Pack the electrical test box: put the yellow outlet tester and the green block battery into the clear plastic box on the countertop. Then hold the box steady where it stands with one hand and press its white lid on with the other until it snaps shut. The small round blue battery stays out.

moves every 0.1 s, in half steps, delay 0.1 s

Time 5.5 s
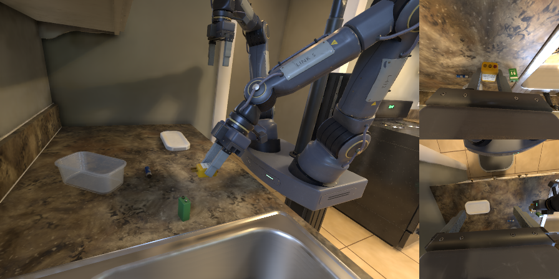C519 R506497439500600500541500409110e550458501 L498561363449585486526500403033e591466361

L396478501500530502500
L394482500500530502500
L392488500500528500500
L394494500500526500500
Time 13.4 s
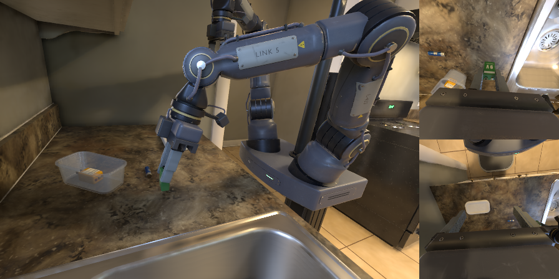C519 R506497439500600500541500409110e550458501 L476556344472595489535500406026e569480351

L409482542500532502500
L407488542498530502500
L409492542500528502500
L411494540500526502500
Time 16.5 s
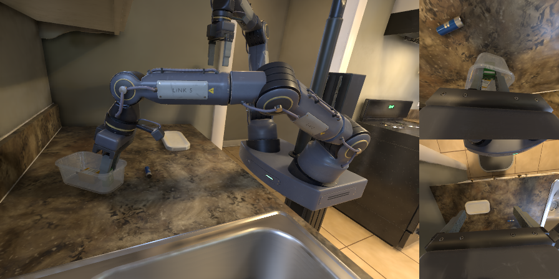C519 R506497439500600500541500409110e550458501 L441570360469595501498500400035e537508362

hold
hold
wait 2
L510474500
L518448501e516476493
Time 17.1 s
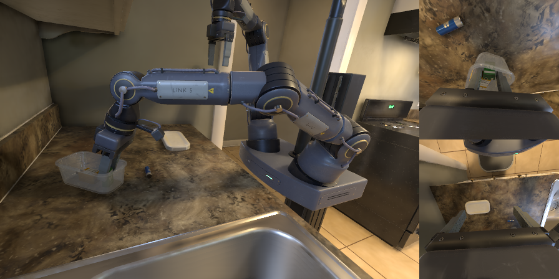C519 R506497439500600500541500409110e550458501 L441568360469595501498500400033e538507362

L528420503e524462492
L534412504500498500540
L535426519505490497540
L532452535509480494540
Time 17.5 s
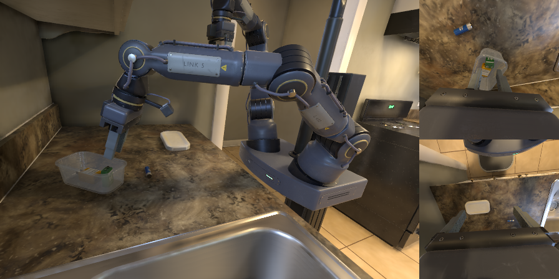C519 R506497439500600500541500409110e550458501 L448551361470595501502501400033e544497361

L526478546512474492540
L525492551514470490540
L527498554514468490540
L525498553514470490540
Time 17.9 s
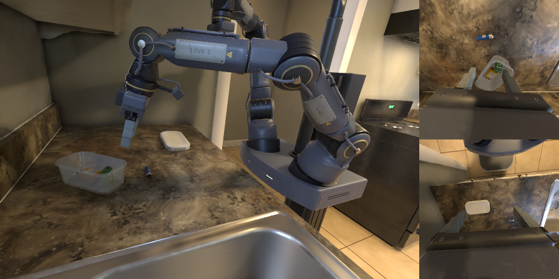C519 R506497439500600500541500409110e550458501 L453549372476597504524510403075e546492364

L524498555516470491535
L524498555516468491500
L527500554514468490500
L524500555514470490500
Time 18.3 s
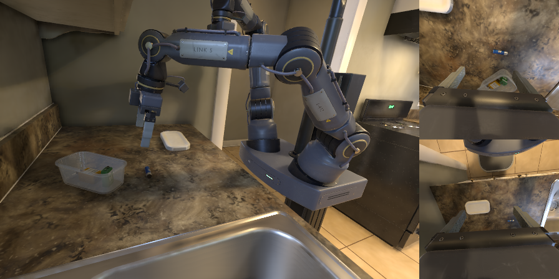C519 R506497439500600500541500409110e550458501 L458549384481598510547518414110e547489366

L524498555516470491500
L525498553516468491500
L524498555514468490500
L524498555514470490500
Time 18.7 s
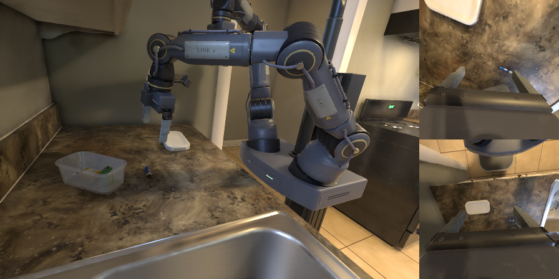C519 R506497439500600500541500409110e550458501 L463549396485597517568522430110e548486369

L524498555516470491500e506494503
L522498555516470491500e506494503
L524498555514468490500e505492507
L524498555514468490500e506488509
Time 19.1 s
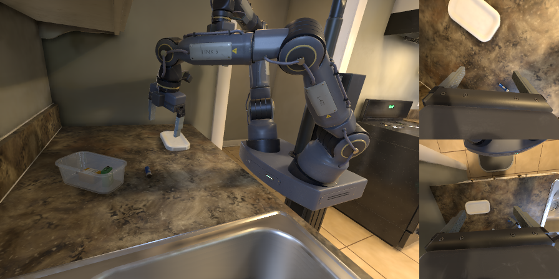C519 R506497439500600500541500409110e550458501 L468549408487596524584524450110e550484370

L522498555516468491500
L522498555516470491500
L523498553514470490500
L523498553514470490500
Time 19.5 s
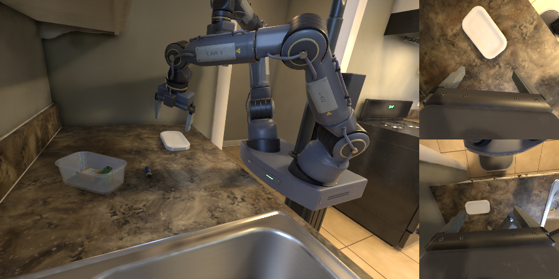C519 R506497439500600500541500409110e550458501 L473549420487594532594521475110e552481373

L521502553514468492500
L515506548514468492500
L510516545516470491500
L503526539516470491500
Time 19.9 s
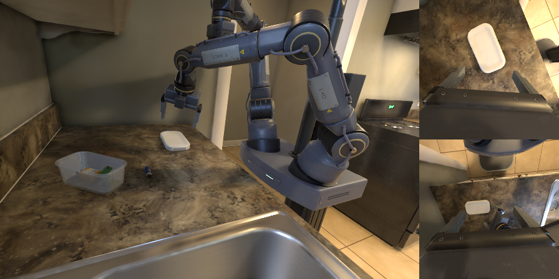C519 R506497439500600500541500409110e550458501 L476550431485591539599516500110e553479375

L495536536514468490500
L492540533514468490500
L488542530516470493500
L489544528514470492500
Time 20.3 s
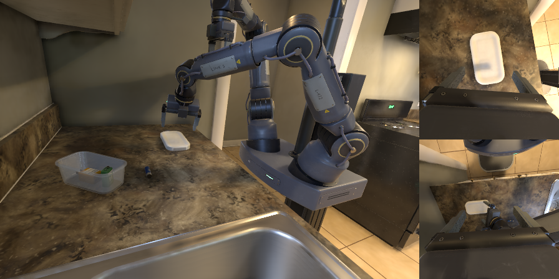C519 R506497439500600500541500409110e550458501 L474559438482588545597507525110e550481378

L489542524514472492500
L492532521511476494500
L496518511507486497500
L501504504
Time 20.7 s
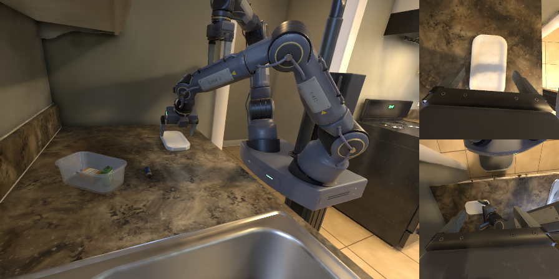C519 R506497439500600500541500409110e550458501 L471567443478585548591500541110e546484380

hold
hold
L497510506
L492520511
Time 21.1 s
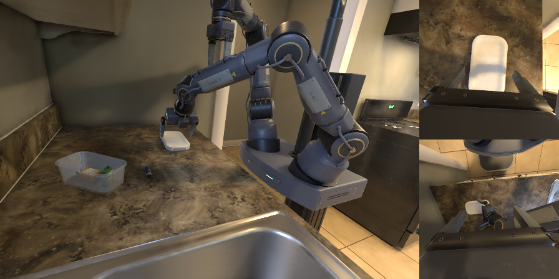C519 R506497439500600500541500409110e550458501 L471568443478585548591500541110e546485380

L493526515e479524502
L495528515e481524503
L495524513e484518509
L495520513e486514510
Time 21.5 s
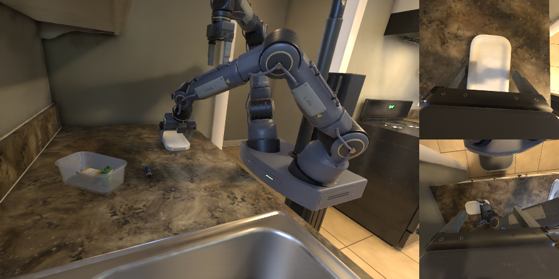C519 R506497439500600500541500409110e550459501 L469574447478585548591500541110e542489382

L499512508e491510506
Le496504501
hold
L502498500502500500476
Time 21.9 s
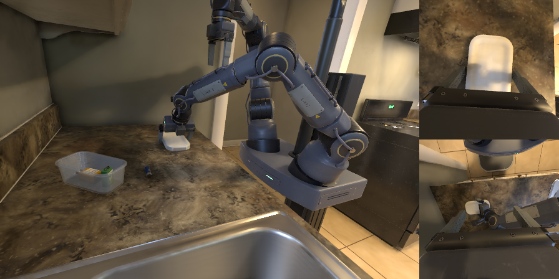C519 R506497439500600500541500409110e550458501 L469575448478585548591500541110e541490382

hold
hold
hold
hold
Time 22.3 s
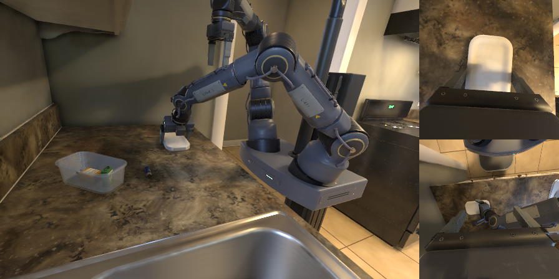C519 R506497439500600500541500409110e550458501 L469575448478584549591500541097e541490382

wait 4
Le498506491
Le495512483
R498506500504492499500 L502488498498498500500
R490524500511474494500 L502466498498494500500
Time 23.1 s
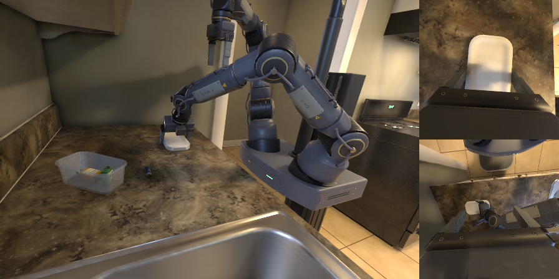C519 R506497439500600500542500409110e549458500 L469575448478585549591500541097e541491380

R482540501520458490500 L498440491498486500500
R475550501525450486500 L489420473498480500500
R471552501525446486500 L479412457496476499500
R469552500525444486500 L471424440496474499500
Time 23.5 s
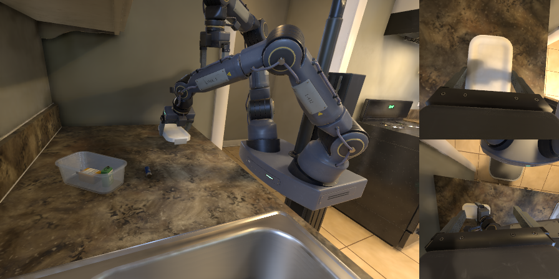C519 R501507439506598517569508428110e544459489 L467561444473585544586500552097e547482382

R469552500527444487500 L465438426496472499500
R469552500527442485500 L461454413496468499500
R467552500527442485500 L458466409496468499500
R467550500525444486500 L457476406494468501500e498506489
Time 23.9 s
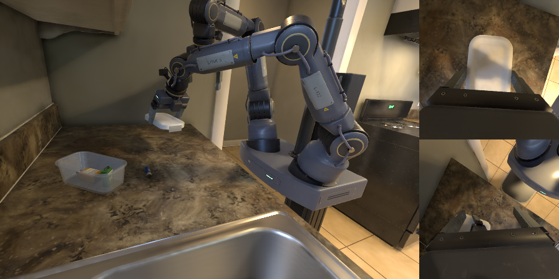C519 R494518439505592539593509465110e537462478 L458549427465587535572501569097e551479381

R465552502525444486500 L455482402494470501500
R465550500525444488500 L457488404496472499500
R464550499525444495500 L455494402496474499500
R460550497523444508500 L457498404496476499500
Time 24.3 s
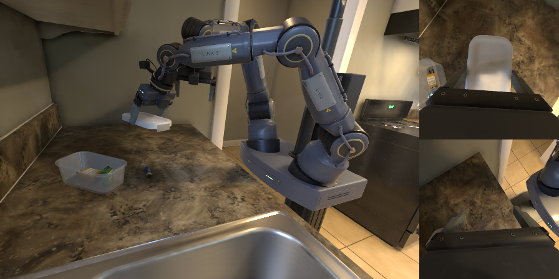C519 R485530439493583556600502509110e532465469 L448546406459588523555503584097e548483379

R458550494519442516500 L457498404496476501500
R457550492519440520500 L455498402496476501500
R457548492517442519500 L458498407496478499500
R457550490517444517500 L459498413496478499500
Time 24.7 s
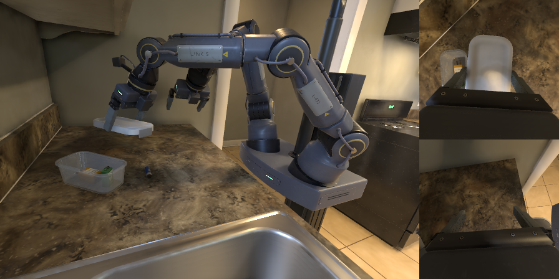C519 R475541438459571558586507551110e533466466 L438546384456589513539505592097e541492377

R459550488519442518500 L467498427496482501500
R463544483519442520500 L480498454498488502500
R468538476517442519500 L490498476
R472534466517444517500 L498498491500498500500
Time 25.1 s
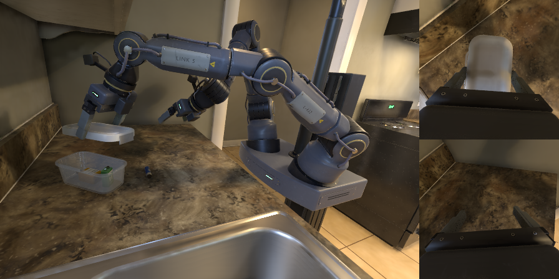C519 R466552434428555542554507584110e533467462 L431546371455589507528507596097e535501377

R476536455517448515500
R481536439514458513500
R488532422506474509500
R495528406503488505500
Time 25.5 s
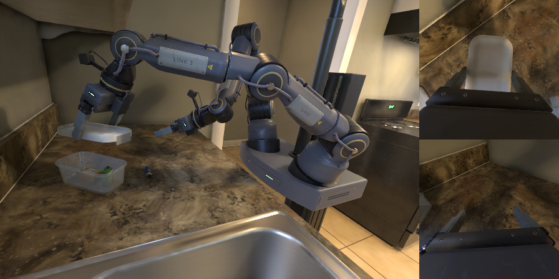C519 R461560423412543519522500598110e531473452 L431546370455589506528507596097e535502377

R503520395
R510512392
R514506393
R517506389
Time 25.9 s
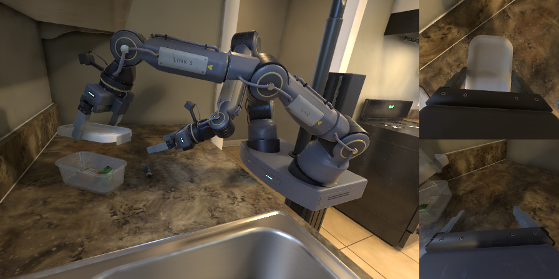C519 R461565400411542517519499598110e531483437 L431546370455589506528507596097e535502377

R514506391
R512506392
R503504395
R492506393
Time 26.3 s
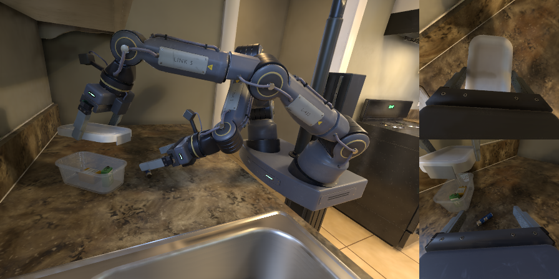C519 R464566375411542518519499598110e533497424 L431546370455589506528507596097e535502377

R479508408
R472508432
R475504459
hold
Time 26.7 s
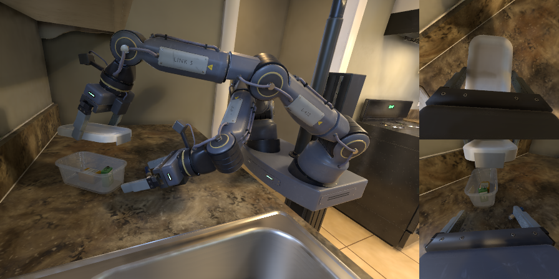C519 R459568357411542518519499598110e533513416 L431546370455589507528507596097e535502377

R496496497
R500496502
hold
hold
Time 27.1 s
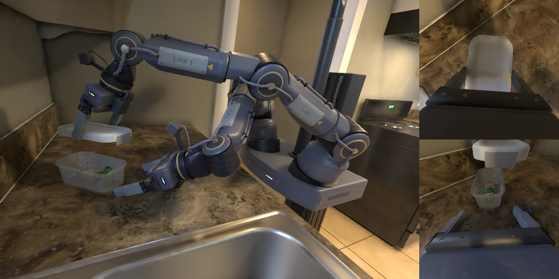C519 R458569356411542517519499598110e533514415 L431546370455589507528507596097e535502377

hold
R503496507 L503500505
hold
R501496504 L503498505
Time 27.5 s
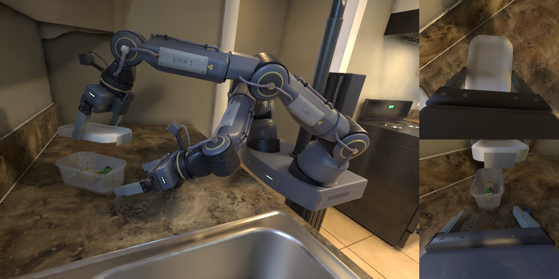C519 R458568356411542517519500598110e533513416 L431546370455589507528507596097e535502377

hold
hold
R487508504498502500500
R473518505498504500500
R464520507500504500500
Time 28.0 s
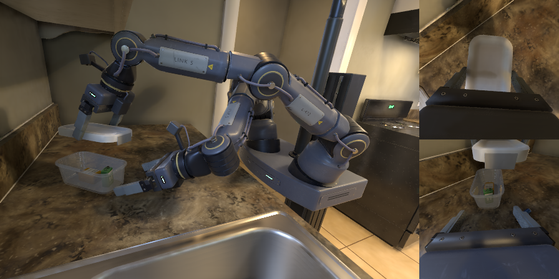C519 R456569357411542518520500598110e531516415 L431546370455589507528507596097e535501377

R462516507500504500500
R464512507
R468506508
R470502511
